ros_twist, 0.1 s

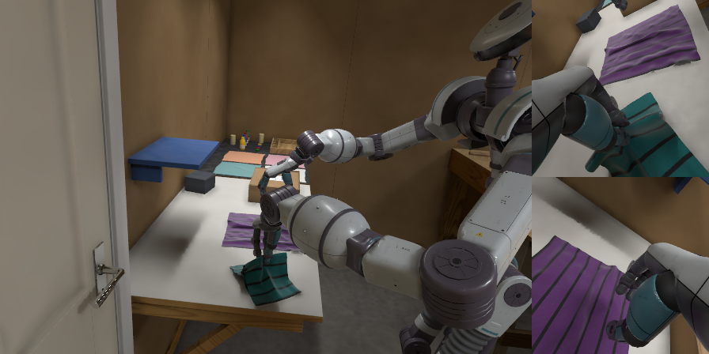R 640 -282 966, 0 1 -100, 100 -1 0, 46, tips 21 25 153, 30 91 154, 6 91 154. L 650 104 923, 0 0 -100, -44 90 0, 0, tips 21 -47 154, 30 -65 155, 5 -62 154. Base. Camera 620 1102 1509, 4 -95 -32, -100 -7 7

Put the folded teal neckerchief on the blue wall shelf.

right_twist: {linear: {x: 0.000, y: 0.000, z: 0.000}, angular: {x: 0.00, y: 0.00, z: 0.00}}
right_gripper: {position: 0.046}
right_thumb: {thumb_x: 0.000, thumb_y: 0.000, thumb_z: 0.000}
right_index: {index_x: 0.000, index_y: 0.000, index_z: 0.000}
right_middle: {middle_x: 0.000, middle_y: 0.000, middle_z: 0.000}
left_twist: {linear: {x: 0.005, y: 0.002, z: 0.044}, angular: {x: 0.00, y: 0.00, z: 0.00}}
left_gripper: {position: 0.000}
left_thumb: {thumb_x: 0.000, thumb_y: 0.000, thumb_z: 0.000}
left_index: {index_x: 0.000, index_y: 0.000, index_z: 0.000}
left_middle: {middle_x: 0.000, middle_y: 0.000, middle_z: 0.000}
cmd_vel: {linear: {x: 0.000, y: 0.000}, angular: {z: 0.00}}
